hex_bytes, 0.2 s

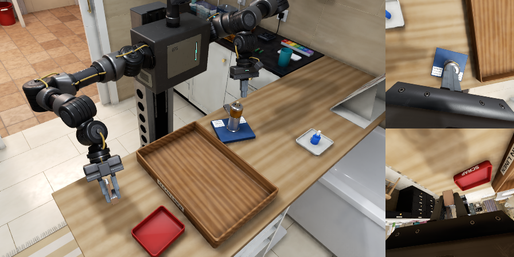R -214 750 499, 32 76 -57, 88 -1 48, 22. L 248 662 961, 10 95 -31, -96 0 -30, 0. Base. Camera 1728, 3 67 74, 100 -5 0

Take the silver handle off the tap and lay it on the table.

8477FF84386E801883FFC800800800800800800FFF800800800
